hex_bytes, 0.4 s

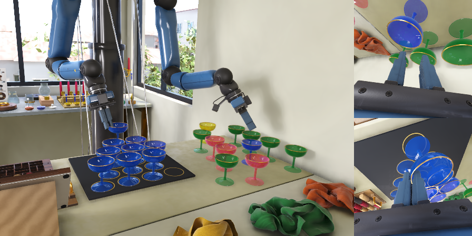R -244 289 1012, 34 90 -26, 85 -19 48, 6. L 305 279 1055, 52 81 -28, 22 19 96, 28. Base. Camera 1070, 1 24 97, 100 -4 0

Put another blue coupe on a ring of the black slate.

7F47E188B800800800FFF8398278B0800800800B3C800800800
